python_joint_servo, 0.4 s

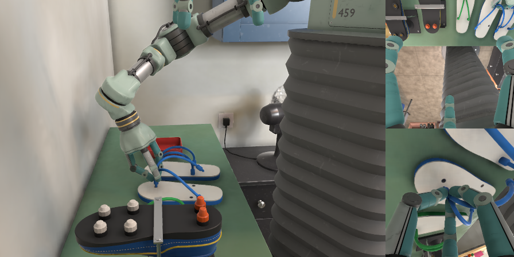R joints 48 50 -72 76 117 -95 -89, 415 -334 836, -29 25 -92, -68 62 38, 7, tips 0 -12 146, 10 2 146, -10 7 147. L joints 110 1 -90 85 -107 112 -43, 446 -81 1241, 0 0 -100, 0 -100 0, 142, tips 0 82 147, 71 -41 147, -71 -41 147. Torso joints 507. Base. Camera 774 336 1257, -55 -76 -36, -81 59 0
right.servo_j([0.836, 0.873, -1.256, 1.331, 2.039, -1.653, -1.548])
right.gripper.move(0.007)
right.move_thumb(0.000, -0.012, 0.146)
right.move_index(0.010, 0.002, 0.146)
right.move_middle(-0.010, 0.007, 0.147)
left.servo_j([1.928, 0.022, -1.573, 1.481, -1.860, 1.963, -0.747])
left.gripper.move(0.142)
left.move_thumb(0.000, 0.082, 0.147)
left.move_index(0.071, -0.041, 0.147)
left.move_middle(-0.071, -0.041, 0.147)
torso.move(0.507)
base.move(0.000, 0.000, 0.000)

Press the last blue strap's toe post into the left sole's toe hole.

right.gripper.move(0.000)
right.move_thumb(0.000, 0.001, 0.139)
right.move_index(-0.009, -0.005, 0.135)
right.move_middle(0.009, -0.005, 0.134)
